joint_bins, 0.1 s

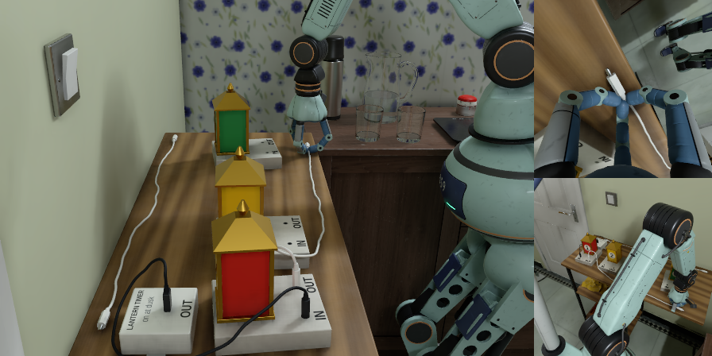R joints 20 30 119 5 25 -146, 382 -149 0, -1 0 -100, -51 86 0, 3, tips 0 -12 132, 12 6 133, -3 0 133. Torso joints 287. Base. Camera 519 1136 493, -3 -92 -40, -100 3 1

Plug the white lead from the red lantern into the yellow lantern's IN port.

127 124 131 128 129 129 0 128 128 128 127 128 128 128 128 128 128 128 128 128
